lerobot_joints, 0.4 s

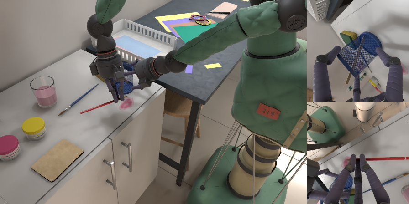R joints 49 34 6 98 3 37 36, 389 -496 79, 8 30 -95, 100 2 9, 12. L joints -65 69 61 22 121 11 -49, 263 -562 64, 8 -81 -58, -6 58 -82, 92. Torso joints 245. Camera 872 -52 656, -63 -39 -67, -56 83 5
{"right_j1.pos": 49.2, "right_j2.pos": 34.1, "right_j3.pos": 5.5, "right_j4.pos": 97.7, "right_j5.pos": 2.7, "right_j6.pos": 37.4, "right_j7.pos": 35.7, "right_grip.pos": 12, "left_j1.pos": -64.5, "left_j2.pos": 69.4, "left_j3.pos": 60.6, "left_j4.pos": 22.1, "left_j5.pos": 121.3, "left_j6.pos": 11.2, "left_j7.pos": -49.5, "left_grip.pos": 91, "t1.pos": 244.6}

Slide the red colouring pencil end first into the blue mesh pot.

{"right_j1.pos": 51.9, "right_j2.pos": 28.2, "right_j3.pos": 3.6, "right_j4.pos": 100.1, "right_j5.pos": 13.7, "right_j6.pos": 50.7, "right_j7.pos": 42.8, "right_grip.pos": 0, "left_j1.pos": -64.5, "left_j2.pos": 69.5, "left_j3.pos": 60.6, "left_j4.pos": 22.0, "left_j5.pos": 121.4, "left_j6.pos": 11.3, "left_j7.pos": -49.5, "left_grip.pos": 85, "t1.pos": 244.5}
